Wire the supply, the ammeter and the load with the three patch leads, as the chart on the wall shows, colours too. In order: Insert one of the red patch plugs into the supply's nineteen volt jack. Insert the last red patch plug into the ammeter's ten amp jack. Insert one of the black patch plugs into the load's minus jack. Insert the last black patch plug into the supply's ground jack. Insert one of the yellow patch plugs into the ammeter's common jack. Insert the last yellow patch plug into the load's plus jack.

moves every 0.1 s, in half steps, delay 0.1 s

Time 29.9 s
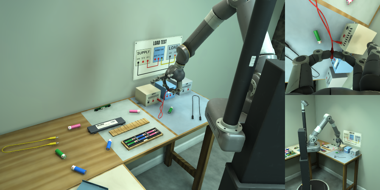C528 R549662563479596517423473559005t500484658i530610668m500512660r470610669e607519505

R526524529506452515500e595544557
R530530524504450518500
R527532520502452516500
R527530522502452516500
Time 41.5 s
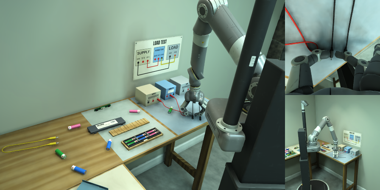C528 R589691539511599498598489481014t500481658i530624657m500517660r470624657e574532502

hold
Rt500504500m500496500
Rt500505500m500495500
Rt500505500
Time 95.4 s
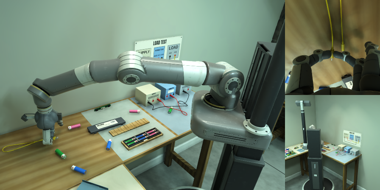C528 R401686462498599511484489598005t500485658i530605671m500512660r470606671e493582442

Ri500494503r500501499
R502496500i500494503r500499501
R502480500t500504498m500494497r500495503
R500458500r500496502
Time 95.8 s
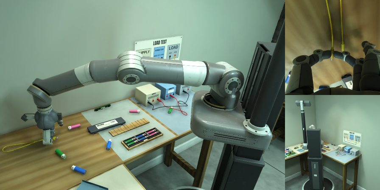C528 R401685461498599511484489598005t500485658i530597676m500512660r470605672e494582442

R500430502t500503498r500501499
R501406504500496502500m500495497r500500499
R503382510503490504500i500501499r500499500e524422485
R506366515503488506500i500502499m500495498
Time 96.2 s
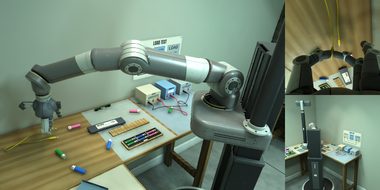C528 R401668462496599511482489598005t500485658i530595676m500512660r470601673e496571441

R504360518503484510500r500497501
R505358522505480509500
R508358525505478509500i500502499
R508358525504478512500i500502499r500501500
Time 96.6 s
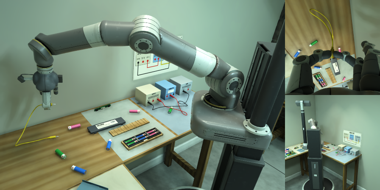C528 R402636467487598513470484594005t500485658i530597675m500512660r470598675e504550439

R508358525504478512500
R508360525504478512500i500502499
R506362525502478512500
R505360523502476512500
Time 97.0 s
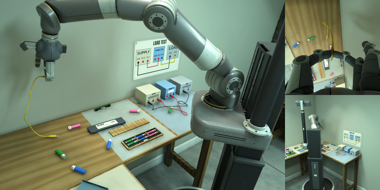C528 R403605472475596512456478587005t500485658i530599675m500512660r470599674e515532443

R506360525502478512500
R506364525500478512500
R505382523499480510500
R504400518499484508500
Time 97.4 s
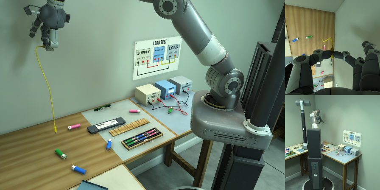C528 R404574477464593507443472578005t500485658i530599674m500512660r470599674e524522450

R502426512499488506500
R501450510501492504500
R501476506500496502500
hold
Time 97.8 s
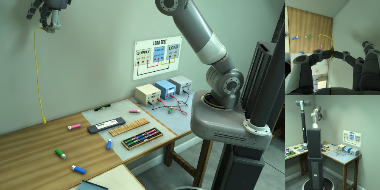C528 R405559480460592504438470573005t500485658i530599674m500512660r470599674e526520455

hold
hold
R500500500
hold
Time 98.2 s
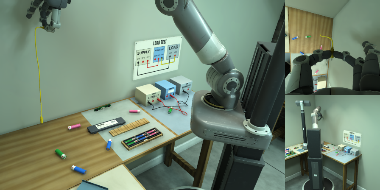C528 R405559480460591504438470573005t500485658i530599674m500512660r470599674e526520455

hold
hold
hold
hold
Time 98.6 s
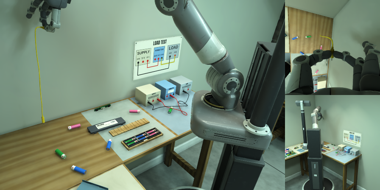C528 R405559480460591504438470573005t500485658i530599674m500512660r470599674e526520455

hold
hold
hold
hold
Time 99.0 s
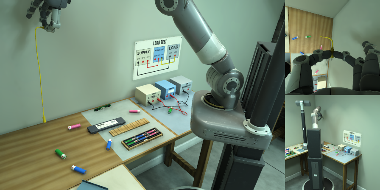C528 R405559480460591504438470573005t500485658i530599674m500512660r470599674e526520455

hold
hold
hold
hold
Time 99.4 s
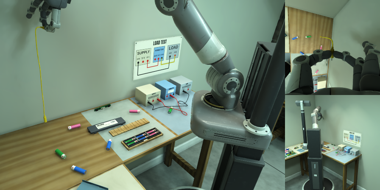C528 R405559480460591504438470573005t500485658i530599674m500512660r470599674e526520455

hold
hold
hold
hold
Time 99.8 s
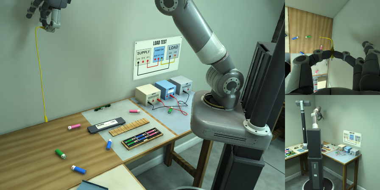C528 R405559480460591504438470573005t500485658i530599674m500512660r470599674e526520455

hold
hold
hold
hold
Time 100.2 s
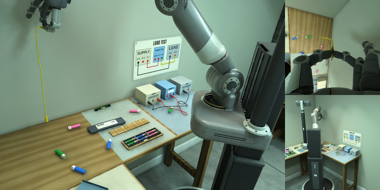C528 R405559480460591504438470573005t500485658i530599674m500512660r470599674e526520455

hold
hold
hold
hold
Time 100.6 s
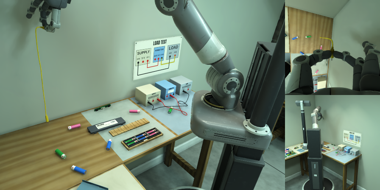C528 R405559480460591504438470573005t500485658i530599674m500512660r470599674e526520455

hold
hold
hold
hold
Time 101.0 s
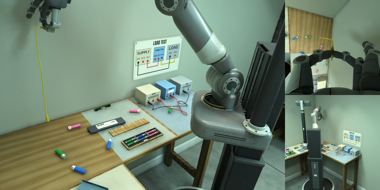C528 R405559480460591504438470573005t500485658i530599674m500512660r470599674e526520455

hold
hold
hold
R505500503
R511500507500498498500
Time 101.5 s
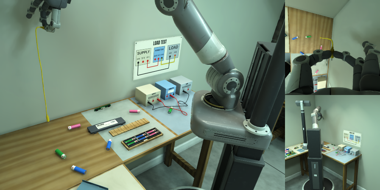C528 R405559480460591504438470573005t500485658i530599674m500512660r470599674e526520455

R524498513499498496500
R535498521499500496500
R546498526499498494500
R553498529499498492500e529480502
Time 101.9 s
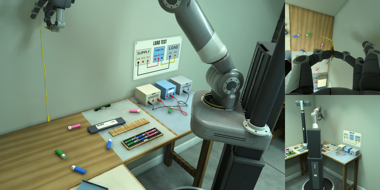C528 R410559483462592503437471572005t500485658i530599674m500512660r470599674e529517456

R559500534499498490500e533478502
R568500537499498490500e537476507
R579498545498498488500e542474512
R590498552500496486500
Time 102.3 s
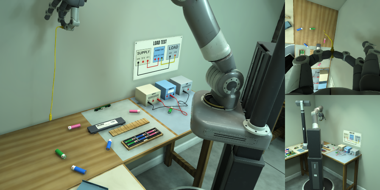C528 R423559490467594502434476571005t500485658i530599674m500512660r470599674e537512457

R599498557500496484500
R605498560499496482500
R610498563499496482500
R612500565500494484500
